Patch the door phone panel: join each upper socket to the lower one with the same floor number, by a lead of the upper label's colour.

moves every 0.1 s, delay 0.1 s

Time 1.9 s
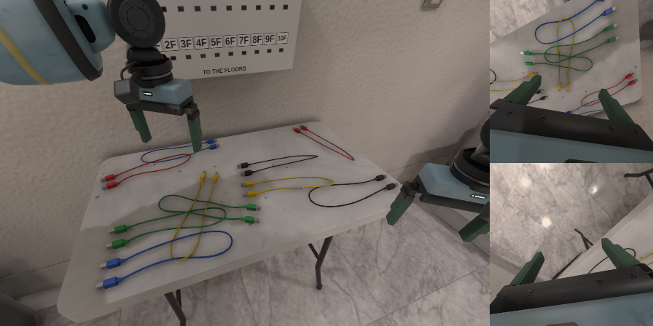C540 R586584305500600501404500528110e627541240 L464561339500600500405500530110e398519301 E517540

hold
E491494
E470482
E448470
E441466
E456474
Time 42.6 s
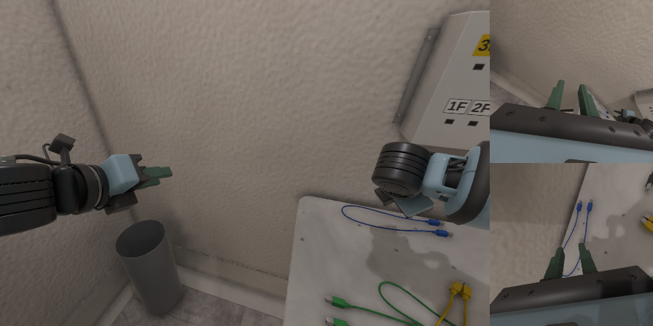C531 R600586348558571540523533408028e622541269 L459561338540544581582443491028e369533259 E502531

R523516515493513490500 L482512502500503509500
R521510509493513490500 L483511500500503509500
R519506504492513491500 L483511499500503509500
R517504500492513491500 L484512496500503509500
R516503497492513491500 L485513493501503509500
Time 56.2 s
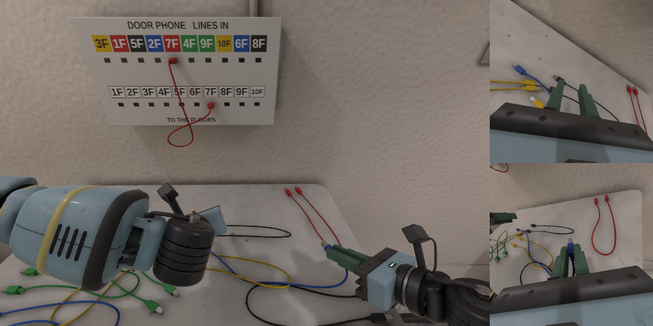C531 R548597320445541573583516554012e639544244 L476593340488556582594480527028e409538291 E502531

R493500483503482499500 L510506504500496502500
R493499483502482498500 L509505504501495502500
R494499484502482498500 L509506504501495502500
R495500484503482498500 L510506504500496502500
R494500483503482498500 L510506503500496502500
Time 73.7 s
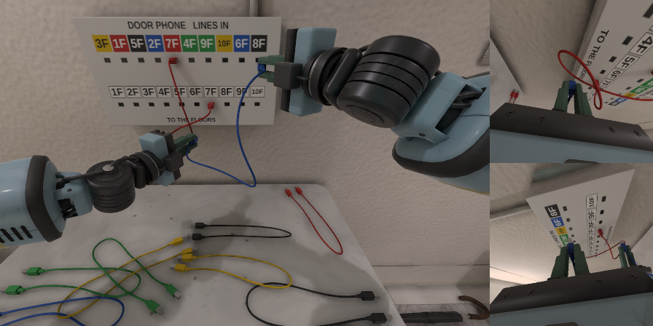C531 R508508356448500585500600500012e603544282 L470553371548500588500400500012e383543276 E502531

R483500540 L501461508e506472500
R487500532 L499472509
R490501522 L500483506
R494500513 L500492503
R498501506
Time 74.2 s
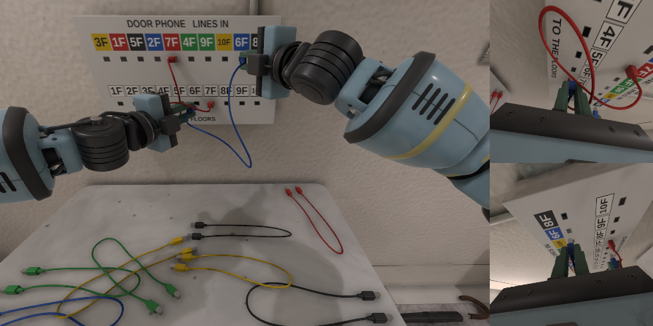C531 R500507374449500586500600500012e588540288 L471536374548500588500400500012e385530276 E502531

hold
hold
R500500500
hold
hold
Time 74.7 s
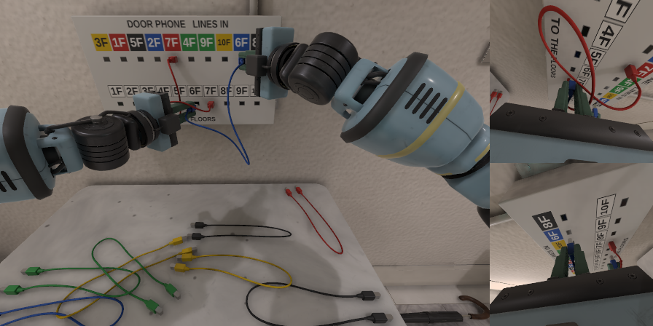C531 R500508375449500586500600500012e587540289 L471536375548500588500400500012e385530276 E502531

hold
R500499504 L501501506499501500500
R500499508501500500500 L502502512499502501500
R500500510 L502501513
R500501510 L501500510
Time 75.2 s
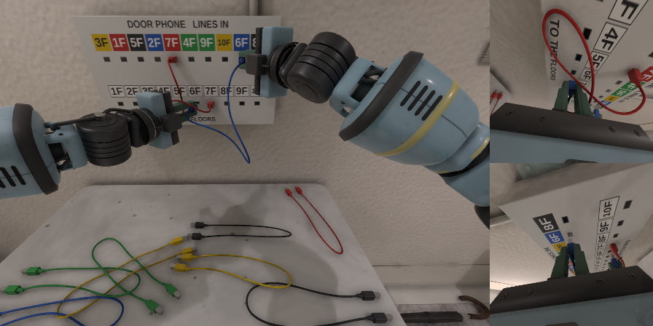C531 R500507377449499586500600501012e586540289 L471537378550501587501400501012e387530277 E502531

R500500507 L500500508
R500500506 L500500506
R500500506 L500500505
R500500505 L500500505
R500500503 L500500506
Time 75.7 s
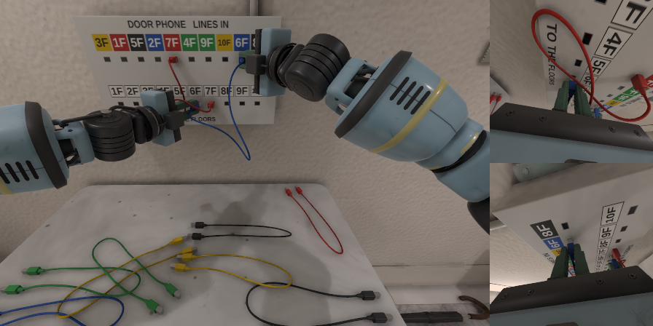C531 R500508381449499586500600501012e584539290 L472536381550501587501400501012e389530279 E502531

hold
hold
L500500502
L500500499
R501500502 L499500498
L499500499
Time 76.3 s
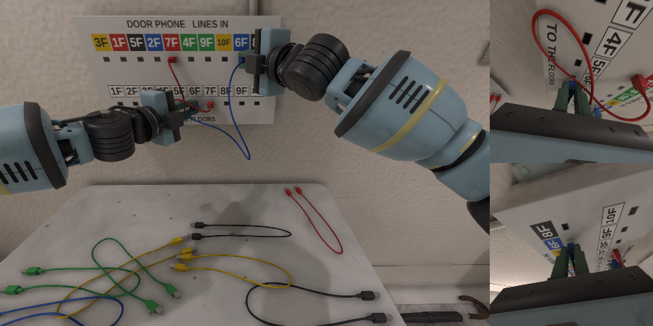C531 R500507381448499586500600501012e583539289 L471536381550501587501400501012e389530279 E502531

L499500502
L500500504
L500500504
L500500505
L500500506
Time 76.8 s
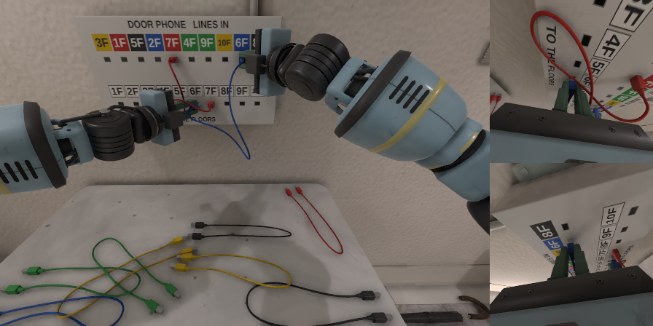C531 R500508381449499586500600501012e583539290 L471536381550501586501400501012e389530279 E502531

hold
hold
L500500502
L500500499
L502500498
L504500499
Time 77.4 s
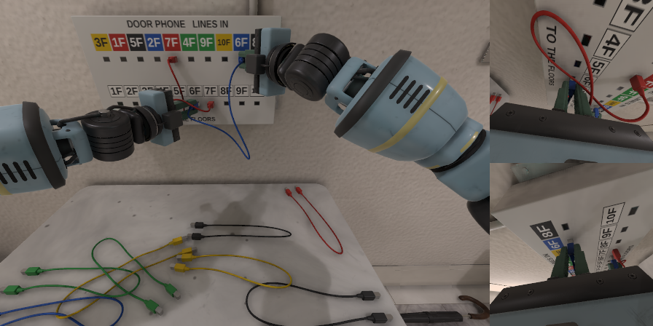C531 R500507381448499586500600501012e583539289 L471536381550501587501400501012e388530279 E502531

L504500501
L502501503
L500501505
L500501507
hold
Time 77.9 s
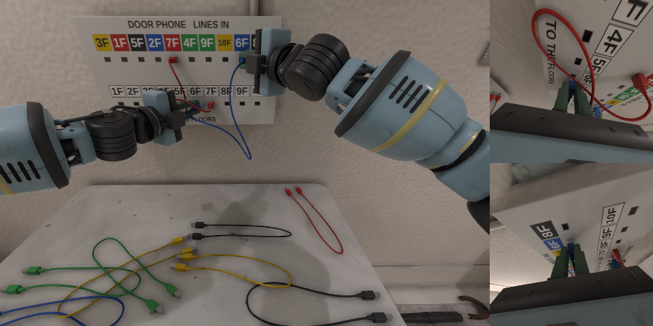C531 R500508381449499586500600501012e583539290 L472536381550501586501400501012e389531280 E502531

hold
L500501503
L499501500
L497501499
L495500499
L496500501
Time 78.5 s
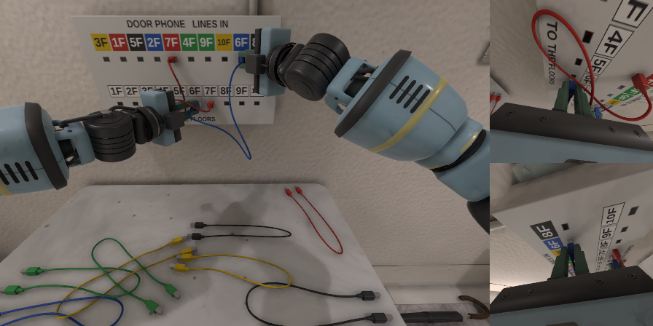C531 R500507381448499586500600501012e583539289 L471536381550501587501400501012e388531279 E502531

L498500503
L500500505
L500500505
hold
hold
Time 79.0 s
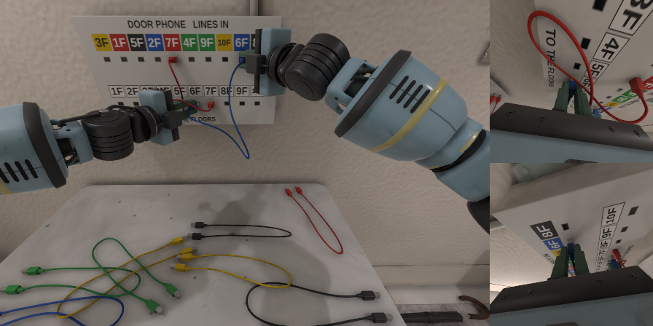C531 R500507381448499586500600501012e583539290 L470536382550501587501400501012e389531279 E502531

R500500503 L502500509500494500500
R500500504 L502501515500489500500e517491510
R500500506 L502501519500491500500
R500500508 L501501521
R500500511501500500500
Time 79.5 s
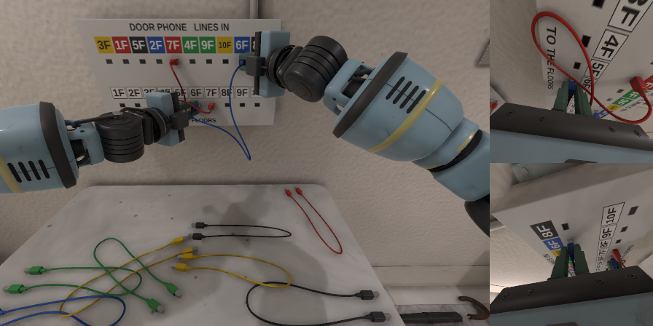C531 R500508382449500586500600500012e583539291 L471537384542501591501400501013e392529282 E502531

R500500513 L498501512
R500500514 L498501505
R501500517 L498501501
L499501500
L499501500500499500500
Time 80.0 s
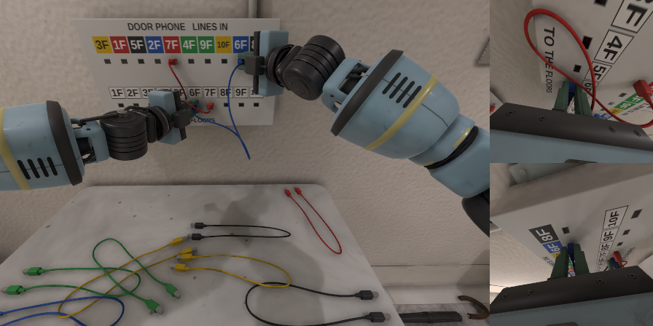C531 R499508384448500585500600500012e581538291 L471537386541501591501400501012e393529283 E502531

R502499508
R502499504
R501499503
R501499503
hold
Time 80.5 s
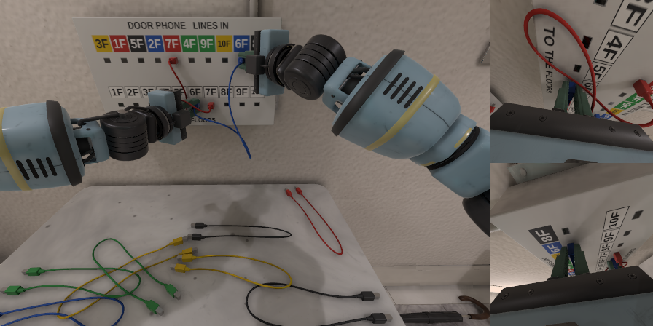C531 R500508384448500585500600501012e582538290 L471537385540501592501400501012e393529282 E502531

hold
R501499500 L498501499
R501499497 L498501498
L498501497
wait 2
R501499497500500500516 L498501497500500500516
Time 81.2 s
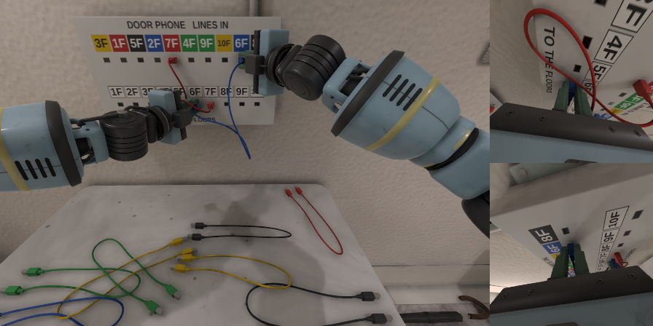C531 R499508383448499586500600501012e582539290 L471537385540501592501400500012e393529281 E502531

hold
hold
hold
hold
hold
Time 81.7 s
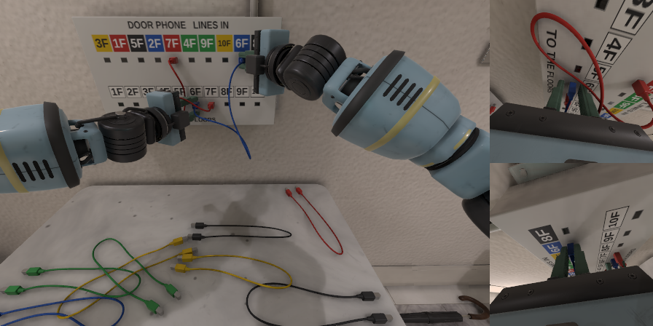C531 R500508383448499586500600501012e582538290 L471537384540501592501400500028e392529281 E502531

hold
hold
R500502501
R501501500
R507500491 L497499491
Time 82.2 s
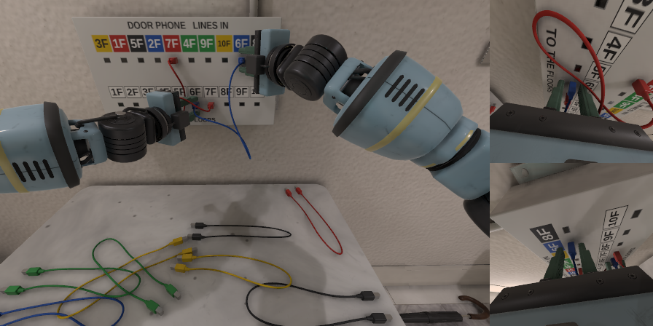C531 R500508383448499586500600501028e582539290 L471537384540501592501400500028e392529281 E502531

R514500478 L490499476
R514500476 L488499474
R507500487 L494499486
hold
hold
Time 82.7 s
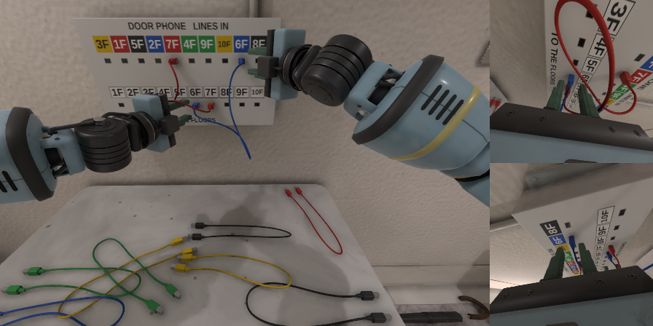C531 R505508375449499586500600501028e591541288 L467537376540501592501400500028e386529277 E502531

hold
hold
hold
hold
hold
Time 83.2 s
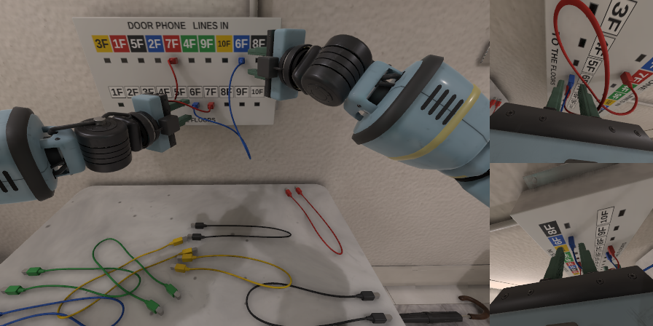C531 R505508375448499586500600501028e590541288 L468537376540501592501400500028e386529277 E502531

hold
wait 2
R508500489 L499510498
R517499477e526501490 L498520497
R525499468 L498529496
R527501462500499499500 L498533495e496520500
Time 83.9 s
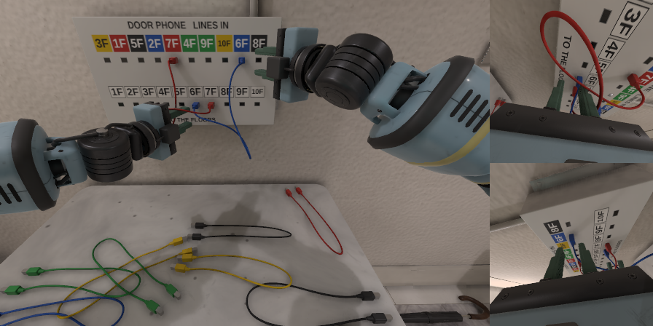C531 R510508369449499586500600501028e596541286 L467543375540501592501400500028e385532277 E502531

R525508463502497495500 L498538494e495521499
R519515469505495491500 L498538494
R512520479507493489500 L498539494
R508521486508492487500 L498537494
R505523490509492486500 L498537492
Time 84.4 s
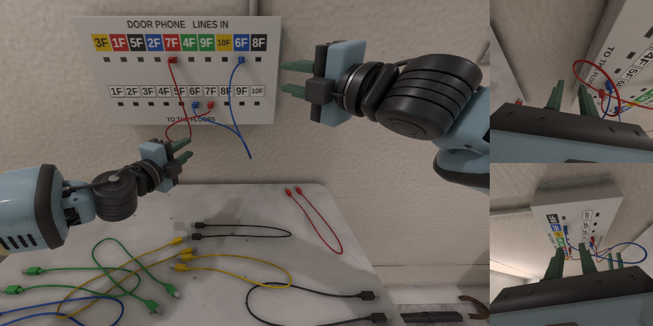C531 R520514352442500581513599510028e614544275 L466563372540501592501400501028e383545276 E502531

R504524491510492486500 L497536490500500501500e497519496
R504525492510493487500 L494535487500500502500e494514493
R504524493511494488500 L490530484500501503500
R503525493511494488500 L484523479499501505500
R503525494512494488500 L479514474499501507500
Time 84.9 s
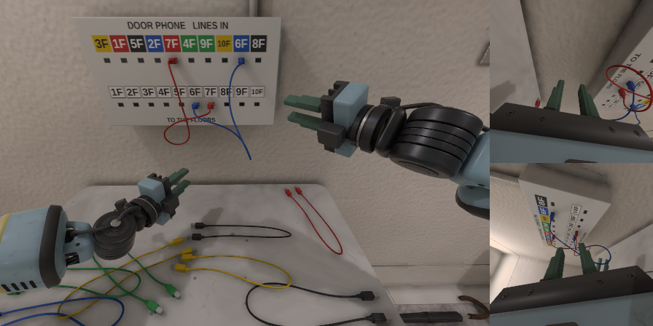C531 R522528348432500573535588532028e623546268 L462582365541503591505400501028e380555273 E502531

R504526494513493489500 L478507471500501510500
R506528494513493490500 L479502471501501511500
R507529494513493491500 L482496473503500512500e482488477
R508531494514492492500 L486495475504499512500
R511533495514491494500 L490494477505498512500
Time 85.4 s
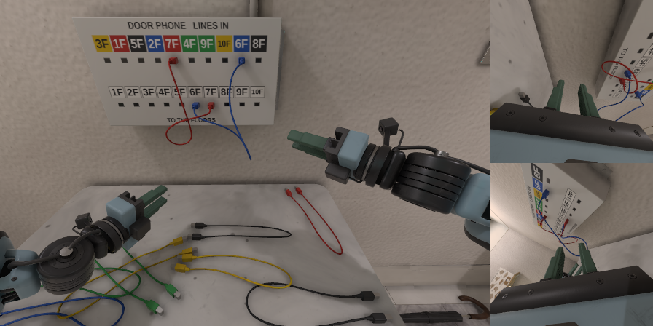C531 R525541345424498565544572554028e628551262 L452583351541508591522402499028e369552260 E502531

R513535496514491496500 L492494479505498512500
R515537496514490497500 L493494481504499512500
R516538496513489499500 L493496484502500512500
R515538497512487500500 L494496487501500512500
R511539498511486499500 L494498489500501513500
